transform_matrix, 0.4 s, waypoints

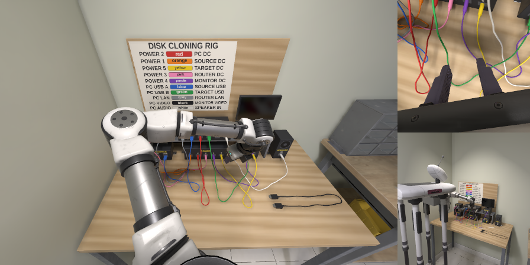R 701 -55 198, 33 25 -91, 60 -80 -1, 39. Base. Camera 255 14 672, 78 13 -61, 16 -99 0
matrix: 0.734 0.596 0.327 0.701 0.541 -0.803 0.249 -0.055 0.411 -0.005 -0.912 0.198; gripper: 0.039
base: 0.000 0.000 0.000

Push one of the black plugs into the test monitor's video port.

matrix: 0.420 0.890 0.177 0.677 0.812 -0.455 0.366 -0.176 0.406 -0.010 -0.914 0.158
